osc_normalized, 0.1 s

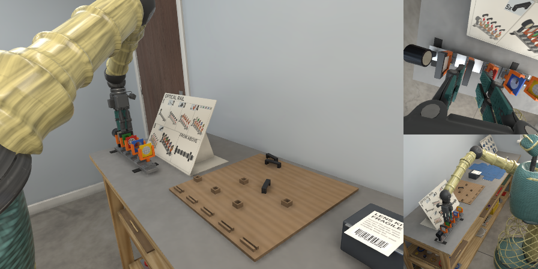R 751 258 1012, 0 0 -100, -40 -92 0, 36. Base. Camera -7 -617 1284, 81 50 -30, 50 -86 -8

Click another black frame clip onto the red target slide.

[-0.028, -0.129, 0.030, -0.001, -0.002, 0.011, 0.37, 0.000, 0.000, 0.000]
